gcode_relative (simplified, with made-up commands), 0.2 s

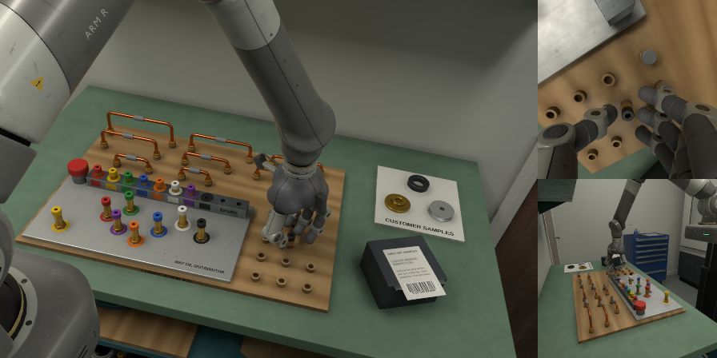R 543 -259 51, 6 -4 -100, 86 -50 7, 25, tips 0 -25 176, 30 22 178, 0 23 178, -30 23 178. Base. Camera -120 -318 758, 75 13 -65, 26 -96 9

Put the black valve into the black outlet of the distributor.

G91 G1 X-0.1 Y0.1 Z-0.4 A0.0 B0.0 C0.0 S23.4
M100 (thumb) 0.0 2.4 0.0
M100 (index) 0.0 -2.7 -0.1
M100 (middle) 0.0 -2.5 0.0
M100 (ring) 0.0 -1.8 -0.4
